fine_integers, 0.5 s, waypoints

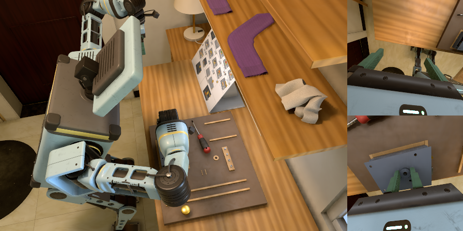R 389 -86 91, 0 -1 -100, 5 -100 1, 28. L 317 364 324, 0 0 -100, 0 -100 0, 110. Base. Camera 383 -764 1152, 2 63 -78, 99 -13 -7
38906,-8556,9057,31347,784,26,2760,31671,36424,32389,31408,-6,-8,11000,0,0,0

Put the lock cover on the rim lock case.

38935,-8568,8473,31383,758,75,1548,31673,36477,32413,31412,-13,4,11000,-18,-27,0
